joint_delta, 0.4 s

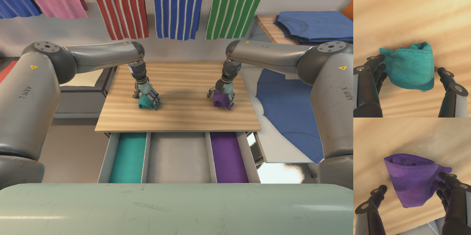R joints 92 25 -118 62 -67 13 -114, 646 -254 834, -1 -2 -100, -45 -89 2, 111, tips 0 -66 145, 23 64 147, 0 63 146, -23 64 147. L joints 91 17 -117 60 -67 14 23, 646 179 830, -1 -1 -100, 39 92 -1, 115, tips 0 67 145, 23 -65 147, 0 -66 147, -23 -65 147. Torso joints 738. Base. Head 0 57. Camera 127 0 1450, 53 0 -84, 0 -100 0

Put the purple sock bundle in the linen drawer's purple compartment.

R493498499495506498499499t500500500i500500500m500500500r500500500 L494497498493504500497501t500501500i500501501m500501501r500501501 B500500500 E500499
